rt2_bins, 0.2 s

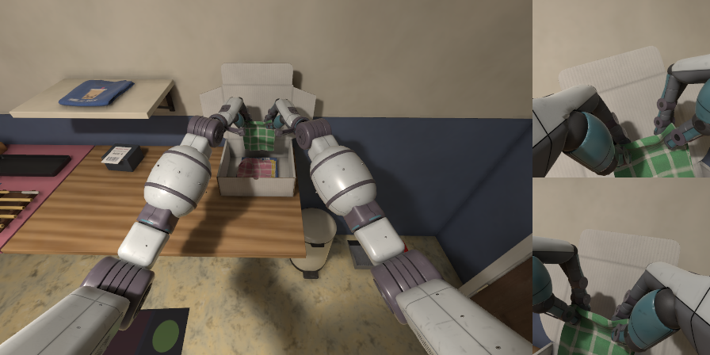R 978 -13 1034, 53 48 -70, 79 2 61, 0, tips 21 45 154, 30 63 155, 6 63 154. L 980 73 1037, 57 -36 -74, -79 2 -62, 0, tips 21 -44 154, 29 -64 155, 6 -64 154. Base. Head 0 43. Camera 165 0 1503, 73 0 -68, 0 -100 0

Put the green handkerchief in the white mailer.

0 142 128 121 128 123 129 254 128 128 128 128 128 128 128 128 128 141 128 120 128 125 128 255 128 128 128 128 128 128 128 128 128 128 128 128 128 128
